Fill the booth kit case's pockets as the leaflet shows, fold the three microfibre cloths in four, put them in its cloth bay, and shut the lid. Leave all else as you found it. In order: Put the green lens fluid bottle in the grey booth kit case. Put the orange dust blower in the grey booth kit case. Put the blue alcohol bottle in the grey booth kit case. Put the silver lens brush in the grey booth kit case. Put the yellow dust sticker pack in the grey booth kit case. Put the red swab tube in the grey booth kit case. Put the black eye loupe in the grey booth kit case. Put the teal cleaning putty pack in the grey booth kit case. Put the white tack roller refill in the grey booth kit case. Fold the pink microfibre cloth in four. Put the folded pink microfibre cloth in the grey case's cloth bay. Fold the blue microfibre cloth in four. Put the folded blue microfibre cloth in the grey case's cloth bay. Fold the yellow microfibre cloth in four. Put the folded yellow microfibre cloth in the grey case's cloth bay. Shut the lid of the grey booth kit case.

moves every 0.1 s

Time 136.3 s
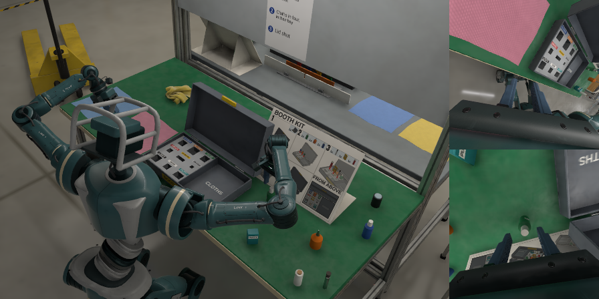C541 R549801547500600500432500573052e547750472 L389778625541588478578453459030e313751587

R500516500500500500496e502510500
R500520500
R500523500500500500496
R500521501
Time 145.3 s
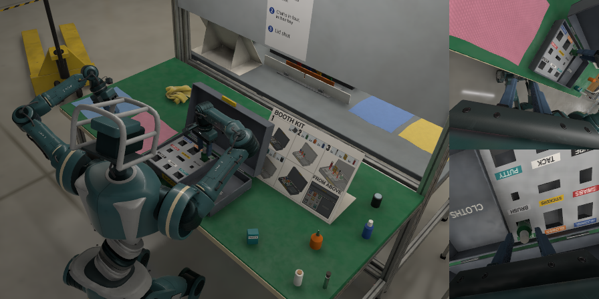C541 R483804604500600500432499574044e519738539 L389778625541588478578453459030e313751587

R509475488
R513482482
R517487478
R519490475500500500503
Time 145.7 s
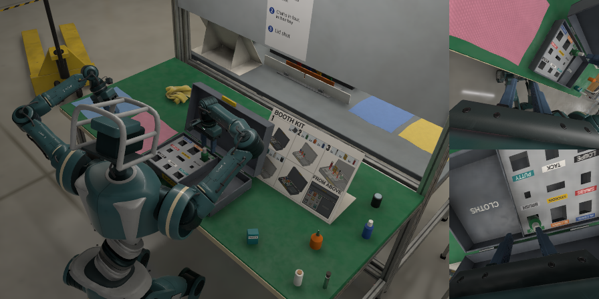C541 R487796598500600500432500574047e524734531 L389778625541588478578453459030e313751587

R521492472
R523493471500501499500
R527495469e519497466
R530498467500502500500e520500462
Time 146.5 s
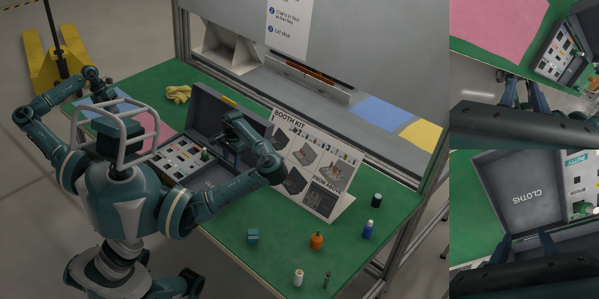C541 R512792570500600500436500577053e541736501 L389778625542588478578453459030e313751587

R536500463500504499500
R536500463500504499500
R535500463499503500500e507517457
R535500463499503500500e504518459
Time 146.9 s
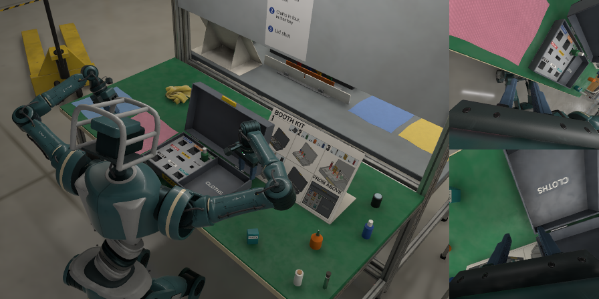C541 R526792554500600500440499580055e545743482 L389777624542588478578453459030e313751587

R535500464499503500500e502521461
R536500463500504499503e500525463
R536499463500504499500
R536499463499503500500
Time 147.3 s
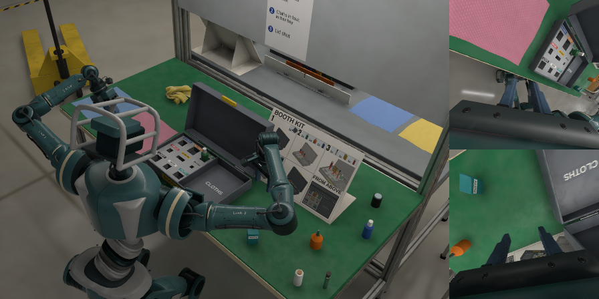C541 R541792539500600501444499583058e546754466 L389777625542588478578453459030e313751587

R536500463499503500500
R536500463499503499500
R536499463500504499500
R534499465500503499503
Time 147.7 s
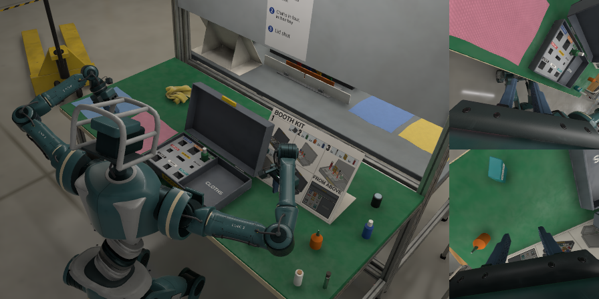C541 R556792524500600500448499585058e543764455 L389777624542588478578453459030e313751587

R527500472499503500500
R520499480
R516499485499501499500
R515499486500501499500e497502493 Le501500500
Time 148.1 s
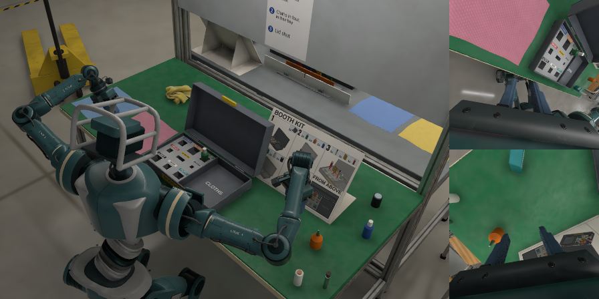C541 R565792514499600500450500587061e542769451 L389778625542588478578453459030e313751587

R516500484500502499500e497501492
R523502477500502500500e495500490 Le500501500
R529504472500502500500
R529508472
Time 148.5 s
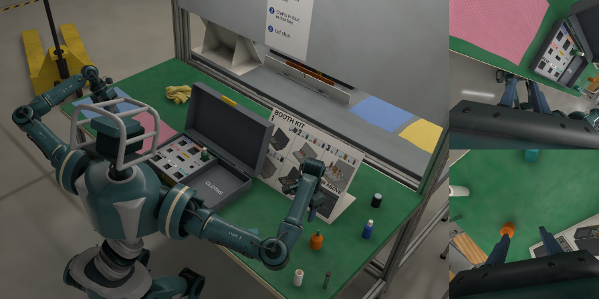C541 R574793505499600500453500588061e540770447 L389777624542588478578453459030e313751587

R526510477500501499500
R522512482
R518512487
R512508491
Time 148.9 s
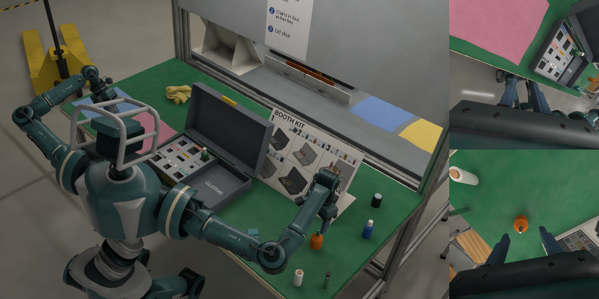C541 R584798497500600500453500588061e538771445 L389777624542588478578453459030e313751587

R507505495
R503502498
R501501499
hold
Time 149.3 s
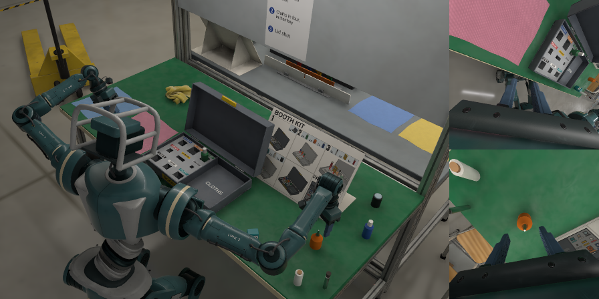C541 R586799496500600500453500588061e538771444 L389777625541588478578453459030e313751587

hold
R500503500
R500506500
R500512500
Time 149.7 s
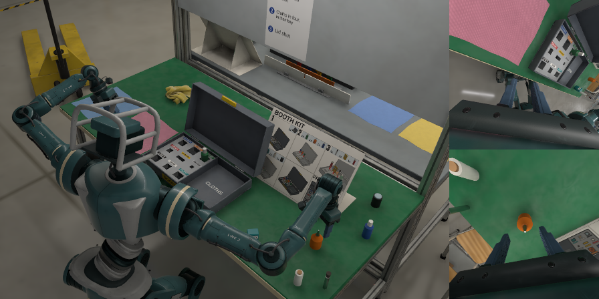C541 R586801496500600500453500588061e538771444 L389777625541588478578453459030e313751587

R500518501500500500496
R499523500
R499525500500500500497
R499524500
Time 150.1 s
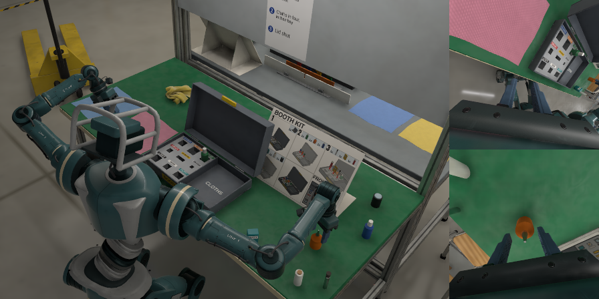C541 R586810496500600500453500588054e537772442 L389777624541588478578453459030e313751587

R500521500
R500515500
R500509500
R500504500
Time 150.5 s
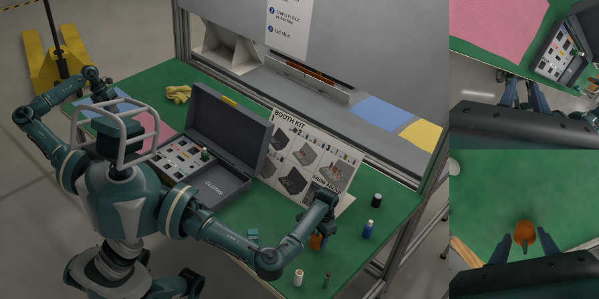C541 R586816496500600500453500588054e536772441 L389777625541588478578453459030e313751587

hold
hold
R500500500500500500496
hold
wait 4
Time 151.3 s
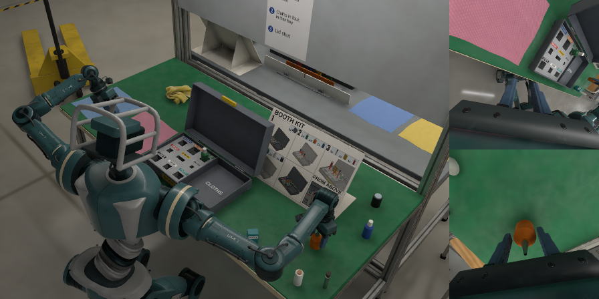C541 R586816496500600500453500588050e536772441 L389777625541588478578453459030e313751587

R500500500500500500496
hold
R500500500500500500496
hold
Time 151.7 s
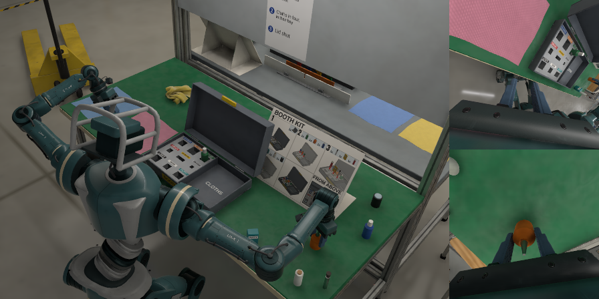C541 R586816496500600500453500588042e536772441 L389777625541588478578453459030e313751587

R500500500500500500496
hold
R500500500500500500496
hold
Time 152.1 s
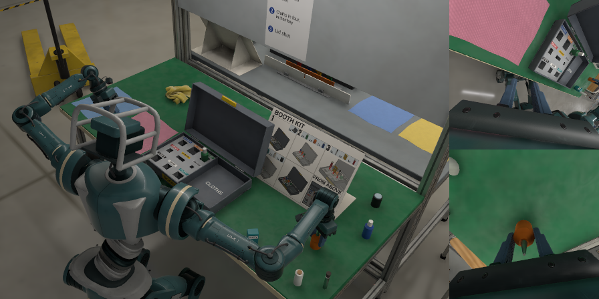C541 R586816496500600500453500588039e536772441 L389777625541588478578453459030e313751587

R500500500500500500496
hold
R500500500500500500496
hold
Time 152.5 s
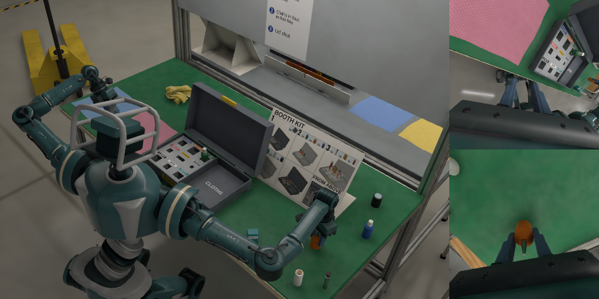C541 R586816496500600500453500588035e536772441 L389777625541588478578453459030e313751587

R500497500500500500496
R500492500
R498485502500500500496
R495480505
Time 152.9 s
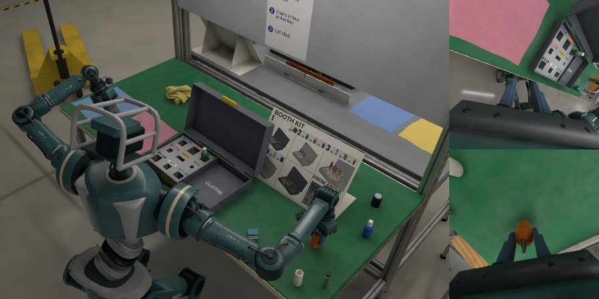C541 R585813496500600500453500588032e536772441 L389777624541588478578453459030e313751587

R489477510500500500496
R485476514
R481477517
R478479519500500501506
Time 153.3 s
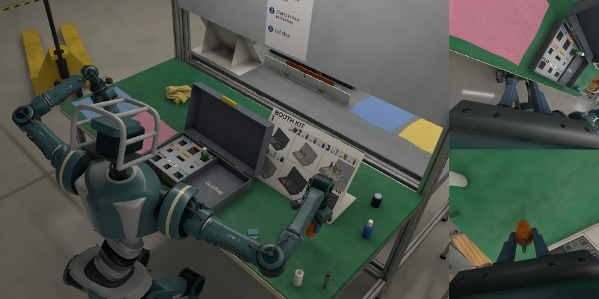C541 R580803501500600500453500589031e537771443 L389777625541588478578453459030e313751587

R476482522
R474484525
R470487529
R467491533
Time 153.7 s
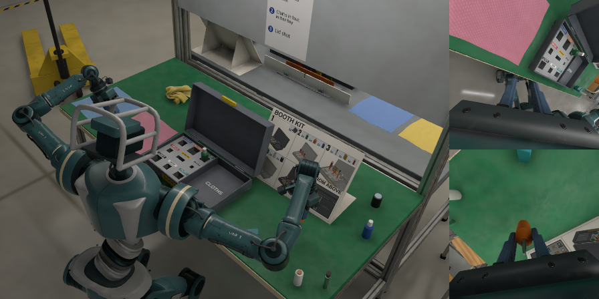C541 R568796511500600500453500589031e540768447 L389777624541588478578453459030e313751587

R465495537
R464497539
R463497540
R462497540e510488529
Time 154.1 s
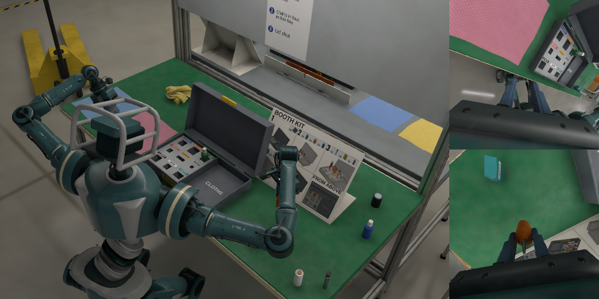C541 R555795525500600500454500589031e544765457 L389777625541588478578453459030e313751587

R462497539e509484532
R463497539
R463497539
R462497540
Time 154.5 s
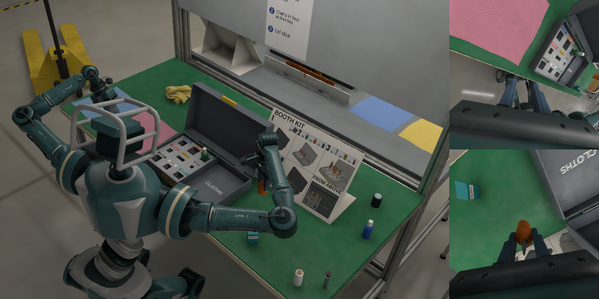C541 R538793543500600500454500589031e548759472 L389778624541588478578453459030e313751587

R462497540
R463497539500500501500
R463497539
R463497539e493486546
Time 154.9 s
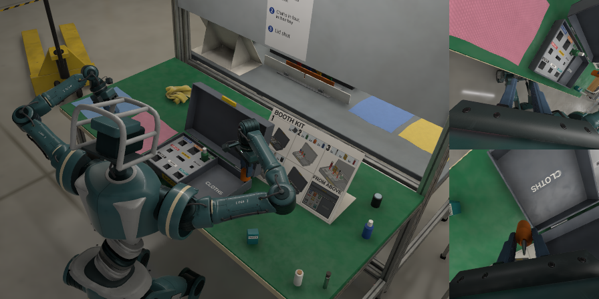C541 R524792558500600499454500589031e548753492 L389777625541588478578453459030e313751587

R462497539e489485547
R462497540e486487547
R463497540e483490547
R463497539e480491545
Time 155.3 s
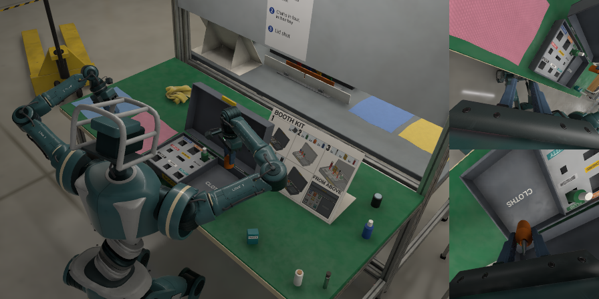C541 R506791576500600499454501589031e542748512 L389777625541588478579453459030e313751587

R463497539
R463498539
R464498538
R466498536
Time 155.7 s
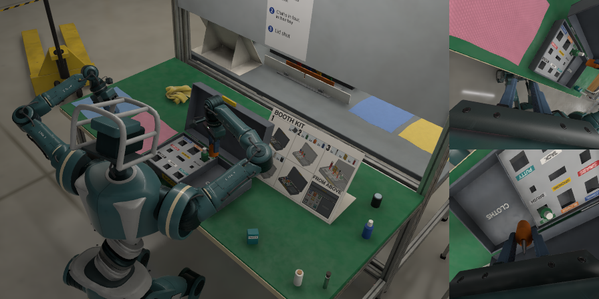C541 R490790592500600499454501589031e531745530 L389778625541588478579453459030e313751587

R470499533
R474501531
R477502529
R479504527
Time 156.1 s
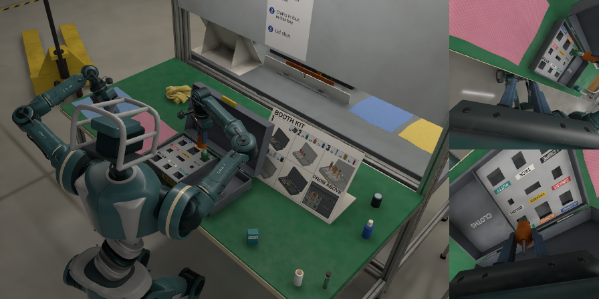C541 R480790604500600500454500589031e518745543 L389777625541588478579453459030e313751587

R481506524500500500500
R483508521
R487512517
R491517512
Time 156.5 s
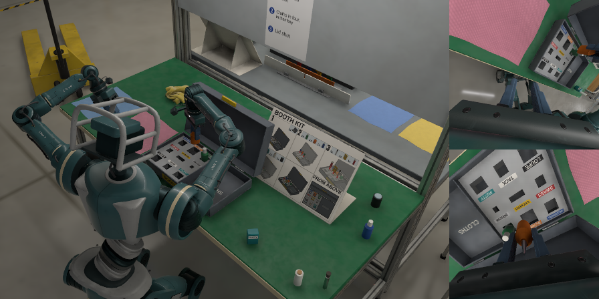C541 R472793615500600499454501589031e508747550 L389778625541588478578453459030e313751587

R494520508
R496520505
R498519503
R499517501
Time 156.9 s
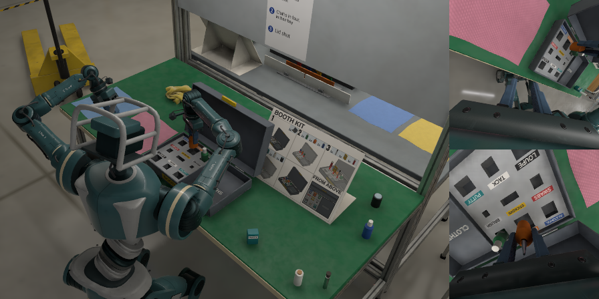C541 R470800617500600500454500589031e507752552 L389778625541588478578453459030e313751587

R499515500
R500512500e501502500
R500508500
R500504500
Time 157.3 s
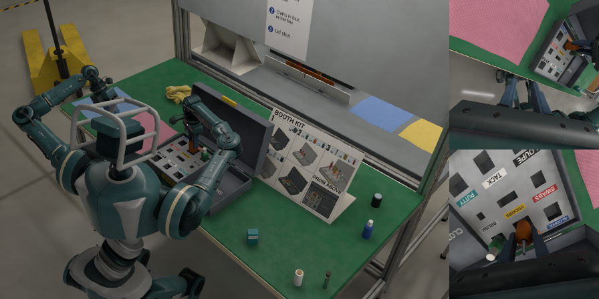C541 R470807617500600500454500589031e507753552 L389777625541588478578453459030e313751587

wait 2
R500500500
hold
R500500500500500501508
R500501500
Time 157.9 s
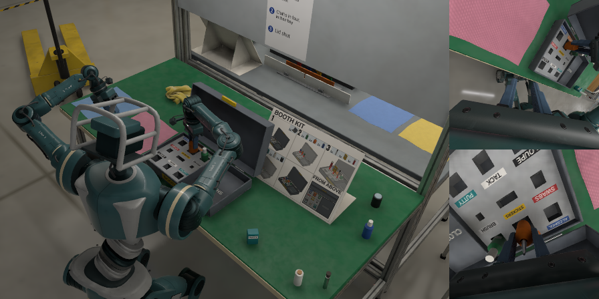C541 R470807617500600500453500589031e507754552 L389778625541588478578453459030e313751587

R500502500500500500500
R500503500
R500504500500500500508
R500504500
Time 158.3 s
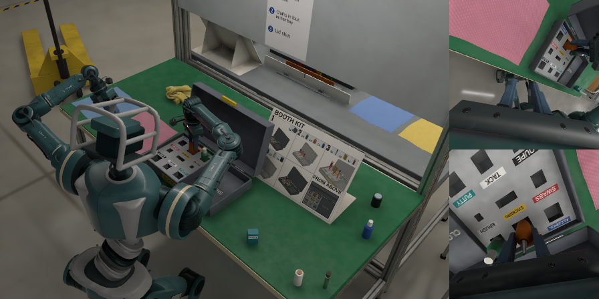C541 R470809617500600500453500589032e507754552 L389778625541588478578453459030e313751587

R500504500
R500504500500500500508
R500503500
R500502500
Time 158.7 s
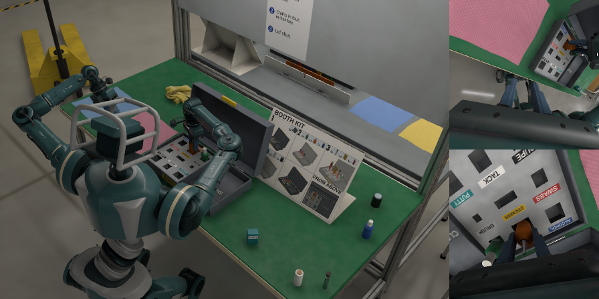C541 R470810617500600500453500588032e508755553 L389777625541588478578453459030e313751587

hold
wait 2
R500502500
R500505500
R500507500
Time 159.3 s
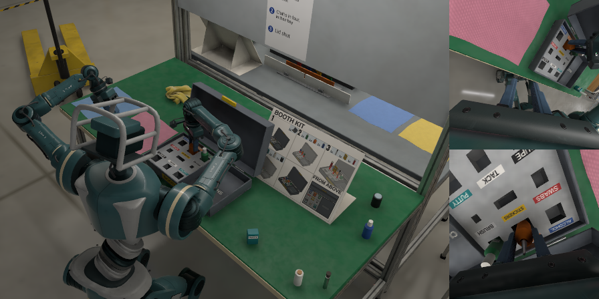C541 R470811617500600500453500588032e508756553 L389777625541588478578453459030e313751587

R500506500
R500506500
R500506500
R500504500
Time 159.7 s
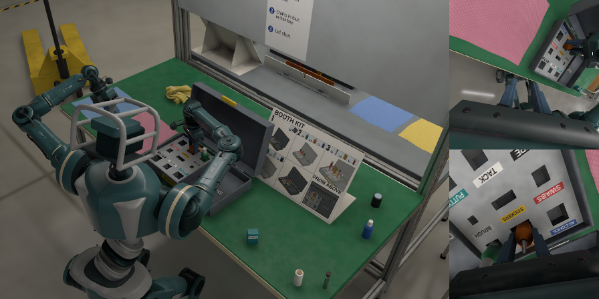C541 R470814617500600500453500588032e508757553 L389777624541588478578453459030e313751587

R500502500500500500508
hold
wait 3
R500502500500500500520
hold
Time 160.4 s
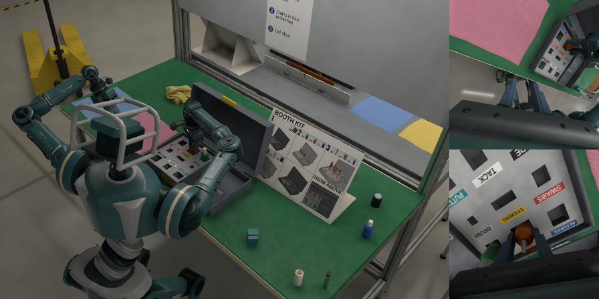C541 R470814617500600500453500589042e508757553 L389778624541588478578453459030e313751587

hold
hold
hold
hold
R500495500
